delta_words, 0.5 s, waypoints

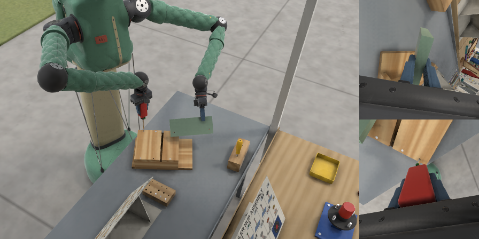R -182 1351 1418, 0 100 0, -77 0 -63, 42. L 158 1429 1427, 9 72 -69, 5 -70 -72, 18. Base. Camera 1612, 1 71 71, 100 -2 0

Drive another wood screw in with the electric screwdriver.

R down 16 near 1 tipaway 0 close 10 L right 0 tipaway 0 close 18 B500500500
